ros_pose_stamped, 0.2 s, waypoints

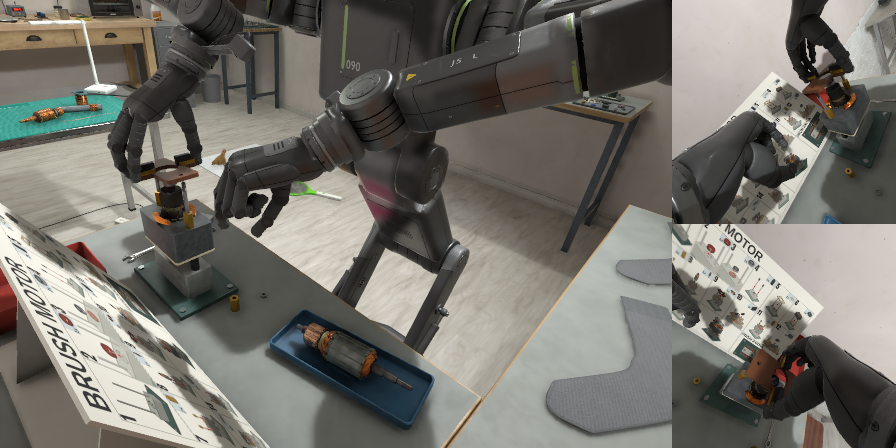R 447 -72 1047, 1 0 -100, 100 -1 1, 83, tips 15 -1 125, 21 97 126, 4 97 125, -12 94 121, -28 95 107. L 437 102 1020, 25 -18 -95, -78 55 -31, 15, tips 15 -26 124, 15 -68 125, 6 -43 74, -10 -40 66, -21 -39 59. Base. Camera 694 490 1303, -64 -56 -52, -69 72 6
right_pose: {position: {x: 0.4468, y: -0.0719, z: 1.0469}, orientation: {x: 0.711, y: 0.704, z: 0.001, w: 0.003}}
right_gripper: {position: 0.0826}
right_thumb: {thumb_x: 0.0152, thumb_y: -0.0009, thumb_z: 0.1254}
right_index: {index_x: 0.0212, index_y: 0.0966, index_z: 0.1261}
right_middle: {middle_x: 0.0041, middle_y: 0.0967, middle_z: 0.1251}
right_ring: {ring_x: -0.0122, ring_y: 0.0940, ring_z: 0.1214}
right_little: {little_x: -0.0279, little_y: 0.0948, little_z: 0.1072}
left_pose: {position: {x: 0.4374, y: 0.1022, z: 1.0197}, orientation: {x: -0.455, y: 0.877, z: -0.141, w: 0.071}}
left_gripper: {position: 0.0152}
left_thumb: {thumb_x: 0.0148, thumb_y: -0.0256, thumb_z: 0.1245}
left_index: {index_x: 0.0152, index_y: -0.0681, index_z: 0.1253}
left_middle: {middle_x: 0.0059, middle_y: -0.0434, middle_z: 0.0741}
left_ring: {ring_x: -0.0102, ring_y: -0.0403, ring_z: 0.0660}
left_little: {little_x: -0.0212, little_y: -0.0394, little_z: 0.0592}
base: {forward: 0.0000, left: 0.0000, turn_left: 0.000}

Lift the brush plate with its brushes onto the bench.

right_pose: {position: {x: 0.4495, y: -0.1006, z: 1.0643}, orientation: {x: 0.710, y: 0.704, z: 0.001, w: 0.003}}
right_gripper: {position: 0.0678}
right_thumb: {thumb_x: 0.0159, thumb_y: 0.0132, thumb_z: 0.1265}
right_index: {index_x: 0.0210, index_y: 0.0891, index_z: 0.1272}
right_middle: {middle_x: 0.0042, middle_y: 0.0937, middle_z: 0.1253}
right_ring: {ring_x: -0.0122, ring_y: 0.0944, ring_z: 0.1215}
left_pose: {position: {x: 0.4376, y: 0.1029, z: 1.0196}, orientation: {x: -0.455, y: 0.876, z: -0.141, w: 0.071}}
left_gripper: {position: 0.0153}
left_thumb: {thumb_x: 0.0148, thumb_y: -0.0257, thumb_z: 0.1245}
left_index: {index_x: 0.0150, index_y: -0.0679, index_z: 0.1252}
left_middle: {middle_x: 0.0057, middle_y: -0.0435, middle_z: 0.0743}
left_little: {little_x: -0.0217, little_y: -0.0392, little_z: 0.0593}
base: {forward: 0.0001, left: 0.0001, turn_left: 0.000}
